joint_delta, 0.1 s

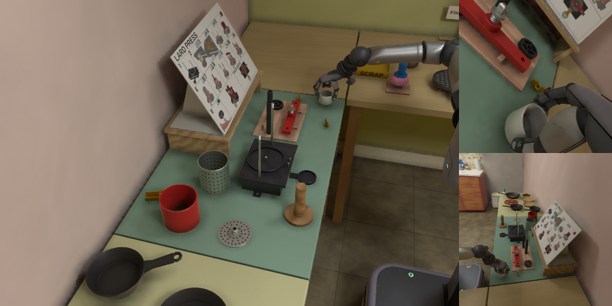R joints 137 89 37 100 74 50 -154, 490 -419 41, 0 0 -100, 99 -16 0, 42, tips 13 13 104, 20 67 105, 5 68 105, -9 34 51. Torso joints 676. Base. Camera 388 984 943, 25 -72 -65, -95 -30 -5

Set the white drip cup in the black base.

R513482512562518521494485t501521496i499490498m500488497r500501498 B500500500
